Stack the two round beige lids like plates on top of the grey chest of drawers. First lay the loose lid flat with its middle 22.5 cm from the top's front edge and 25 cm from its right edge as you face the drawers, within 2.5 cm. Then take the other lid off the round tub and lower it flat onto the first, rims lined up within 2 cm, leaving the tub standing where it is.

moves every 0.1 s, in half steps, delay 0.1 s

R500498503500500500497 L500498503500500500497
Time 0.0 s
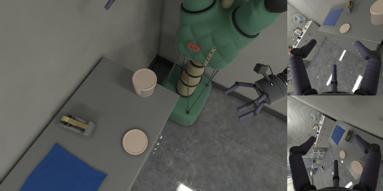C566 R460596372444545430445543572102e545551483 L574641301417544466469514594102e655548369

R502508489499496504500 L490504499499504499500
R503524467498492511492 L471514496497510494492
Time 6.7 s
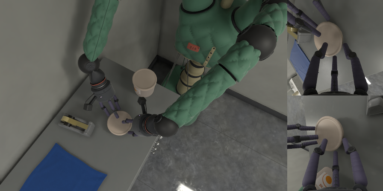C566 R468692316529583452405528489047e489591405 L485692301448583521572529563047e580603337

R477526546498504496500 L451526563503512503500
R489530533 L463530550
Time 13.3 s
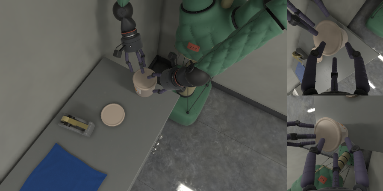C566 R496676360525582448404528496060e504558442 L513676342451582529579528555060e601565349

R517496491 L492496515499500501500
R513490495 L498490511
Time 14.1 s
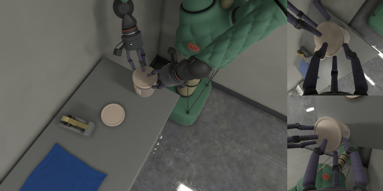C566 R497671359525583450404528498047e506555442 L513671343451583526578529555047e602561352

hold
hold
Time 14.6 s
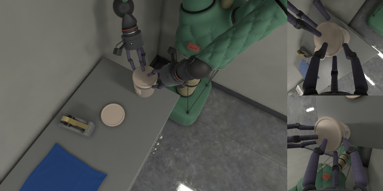C566 R497671359525583450404527498047e506554443 L513670343451583527578529555047e602561352

R469474453497498497500 L452476473
R456478441 L442480463504500501500
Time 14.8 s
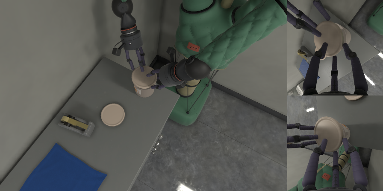C566 R496669357525583450404527498047e506554442 L511669341451583527578529555047e602561352

R443488432497496497500 L428490451
R434500424 L421502444503498503500
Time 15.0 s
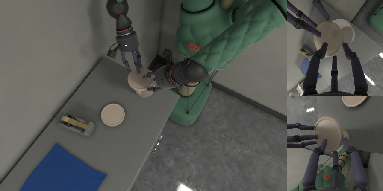C566 R491667353525583450404527498047e504555440 L507667337451583527578529555047e599563351

R430516420497496497500 L416518440
R431530418 L415532439503498503500
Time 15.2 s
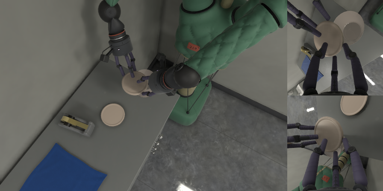C566 R485667348526583450404528497047e501558436 L500667331451583527578528556047e595567349

R434546421497496497500 L418546442
R438558425 L424560447501498501500
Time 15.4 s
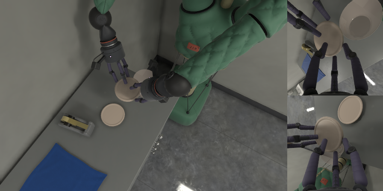C566 R478669341526583451404528496047e497563430 L493669325451583526578528556047e589574347

R446570432496496499500 L433572452
R455578440 L441580460502498504500
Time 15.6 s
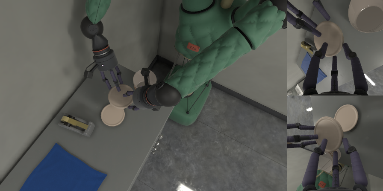C566 R471674335527583451404528495047e492569424 L487674319451583526577528557047e583582344

R466580451 L452582473502498504500
R478578461496498499500 L462580482
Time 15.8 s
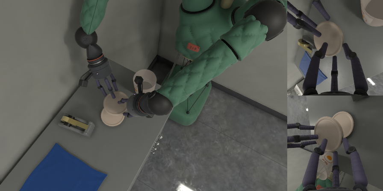C566 R466681330527583451404528494047e489577419 L482680314450583526577528558047e578592343

R489568474 L474572493
R498560482 L483562501503500503500
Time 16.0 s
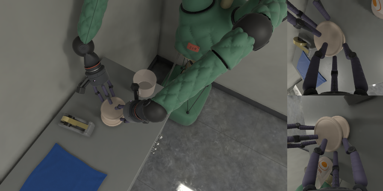C566 R462687327527583451404528494047e486584415 L478687311450583525576528558047e575600342

R506546487499498499500 L490548508
R509534490 L495536509
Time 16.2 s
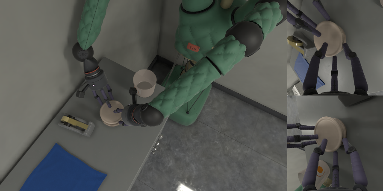C566 R461693326527583451404528493047e485588413 L477693310450583525576529558047e573606342

R512520492 L498520511
hold
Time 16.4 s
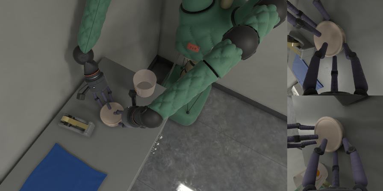C566 R460697325527583451404527493047e484591412 L476696309449583525576529559047e573609341

hold
R503500503497498497515 L506502503501500501514
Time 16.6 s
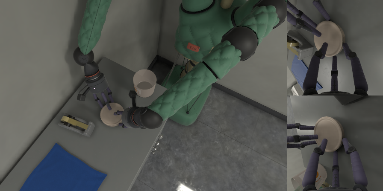C566 R460697325527583451404527493047e484592411 L476697309449583525576529559047e573610341

R495496509497498497510 L514498496501500501510
R495480512 L515482495
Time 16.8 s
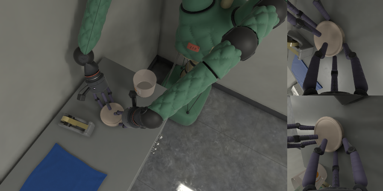C566 R460697325528583451404528493047e484592411 L476697309449583525576529559046e573610341

R498458511 L517460496
R508432518 L522432506
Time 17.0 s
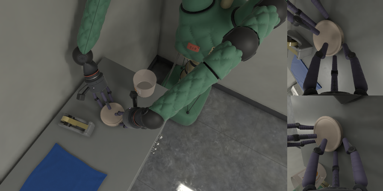C566 R459697326529582451405529492055e483592412 L477697309449582525576529559049e573609341

R518414525 L529414516
R527402536 L539402525
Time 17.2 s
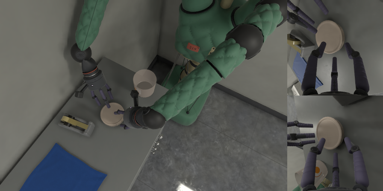C566 R459693327529582450404529492057e484588414 L479693309449582525575529559057e575605340

R535398542 L548398530
R536406546 L552406531
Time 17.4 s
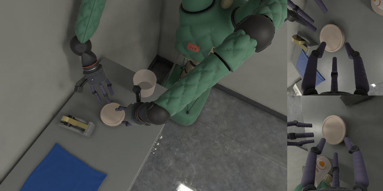C566 R461685330528582450404528492057e486582417 L481685310448582525575529559057e578596341

R533422544 L551422530501502499500
R524450530 L536450519
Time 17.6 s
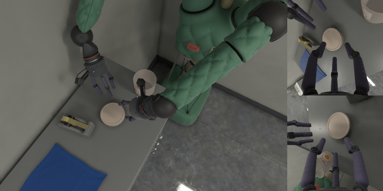C566 R464676334528582450404528492057e489574422 L485676313448582525575530559057e583587342

R513476515
hold
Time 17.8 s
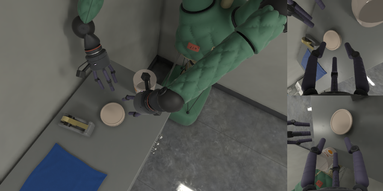C566 R466671337528582450404528492057e491569425 L489671315449582525575529559057e586581343

hold
hold
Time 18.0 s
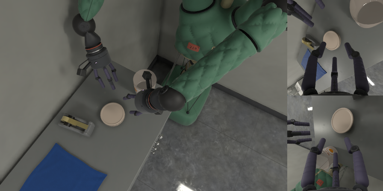C566 R467670337529582450404529492057e491569426 L490670316449582526576529559057e586581343

hold
hold
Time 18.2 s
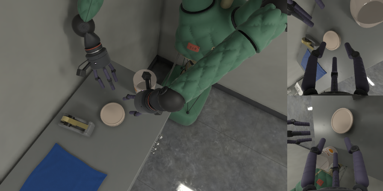C566 R467671337529582450405529492057e491569426 L489671315449582526576528559057e586581343

hold
R503494503 L504496501
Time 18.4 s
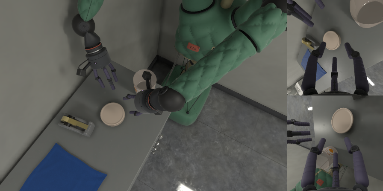C566 R467670337529582450405529492057e491569426 L490670316449582526576528559057e586580343

hold
hold
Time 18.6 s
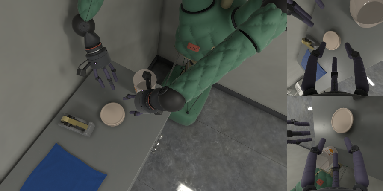C566 R467670337529582450405529492057e491569426 L490670316449582526576528559057e586580343

hold
hold
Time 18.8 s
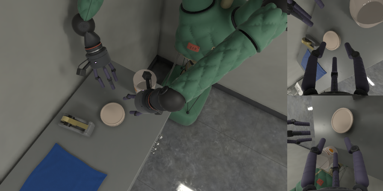C566 R467670338529582450405529492057e492569426 L490670316449582526576528559057e587580343

hold
hold
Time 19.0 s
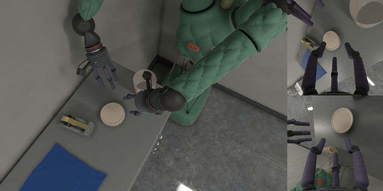C566 R467670338529582450405529492057e492569426 L490670316449582526576528559057e587580343

hold
hold
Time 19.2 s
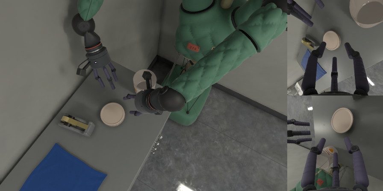C566 R467670338529582450405529492057e492569426 L490670316449582526576528559057e587580343

hold
hold
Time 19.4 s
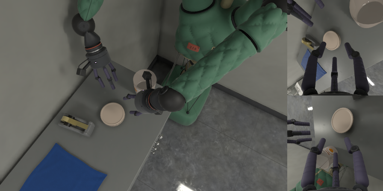C566 R467670338529582450405529492057e492569426 L490670316449582526576528559057e587580343

hold
hold
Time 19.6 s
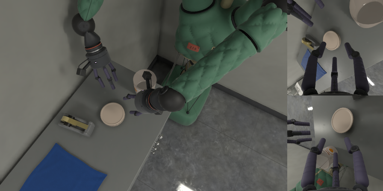C566 R467670338529582450405529492057e492569426 L490670316449582526576528559057e587580343

done
